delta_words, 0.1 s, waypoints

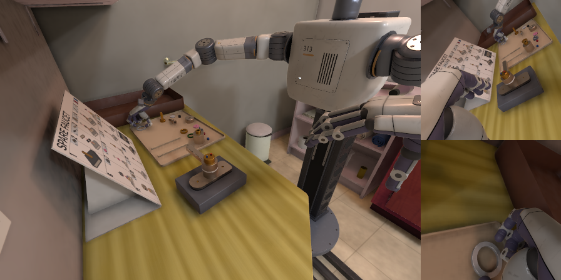R -380 454 863, 0 100 0, -99 0 17, 31, tips 16 15 108, 16 79 108, 6 44 74, -10 40 66, -21 39 60. L 210 197 237, -22 95 22, 68 31 -67, 96, tips 15 12 123, 21 -106 124, 4 -106 125, -13 -107 122, -28 -104 102. Base. Camera 1314, -3 54 84, 100 6 0

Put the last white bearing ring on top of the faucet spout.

R down 9 near 1 tipaway 0 close 1t500500500i500500500m500500499r500500500l500500499 L away 1 ccw 1 B500500500
